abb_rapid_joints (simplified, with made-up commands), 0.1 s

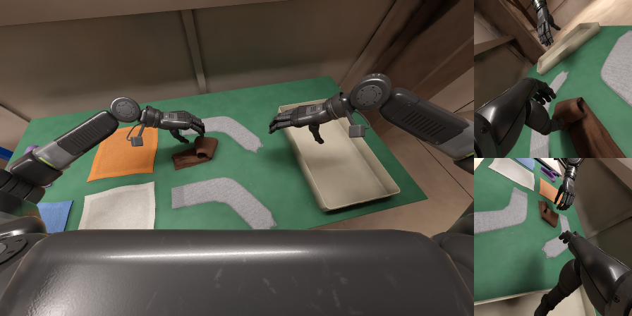R joints 62 66 -65 117 97 -61 -29, 380 -194 973, 0 1 -100, 27 96 1, 96, tips 14 -35 108, 21 129 107, 4 129 109, -13 128 106, -31 120 89. L joints 43 58 -52 105 103 -52 -50, 419 163 920, 6 -26 -96, -24 93 -26, 46, tips 15 -16 124, 21 -77 125, 4 -77 125, -13 -77 122, -27 -79 110. Torso joints 333. Base. Head 0 60. Camera 65 0 1407, 48 0 -88, 0 -100 0
T_ROB_R: MoveAbsJ [62.5,65.6,-64.9,117.3,97.0,-60.8,-29.3], v10, fine, tool0;
T_ROB_R: g_MoveTo 96.0;
T_ROB_R: Set_thumb [14.3,-34.8,108.3];
T_ROB_R: Set_index [21.2,129.0,107.4];
T_ROB_R: Set_middle [3.7,128.5,109.1];
T_ROB_R: Set_ring [-12.7,128.0,106.2];
T_ROB_R: Set_little [-30.5,120.0,89.1];
T_ROB_L: MoveAbsJ [43.0,57.8,-52.3,105.4,103.3,-51.6,-49.6], v10, fine, tool0;
T_ROB_L: g_MoveTo 45.9;
T_ROB_L: Set_thumb [15.3,-16.2,124.1];
T_ROB_L: Set_index [20.8,-77.3,125.5];
T_ROB_L: Set_middle [3.9,-77.0,125.3];
T_ROB_L: Set_ring [-12.7,-77.4,121.8];
T_ROB_L: Set_little [-27.2,-79.3,109.7];
Set_torso [333.4];
Set_base [0.0,0.0,0.0];
Set_head [0.0,60.2];

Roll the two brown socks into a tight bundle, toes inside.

T_ROB_R: Set_thumb [14.6,-36.1,106.4];
T_ROB_R: Set_index [21.2,130.0,106.6];
T_ROB_R: Set_middle [3.8,130.2,107.7];
T_ROB_R: Set_ring [-12.7,130.2,104.5];
T_ROB_R: Set_little [-30.5,125.0,84.1];
T_ROB_L: g_MoveTo 46.4;
T_ROB_L: Set_thumb [15.3,-16.5,124.3];
T_ROB_L: Set_index [20.7,-77.2,125.3];
T_ROB_L: Set_middle [3.9,-76.7,125.4];
T_ROB_L: Set_ring [-12.6,-76.7,121.6];
T_ROB_L: Set_little [-27.1,-79.2,109.6];
Set_base [-0.1,-0.2,0.0];
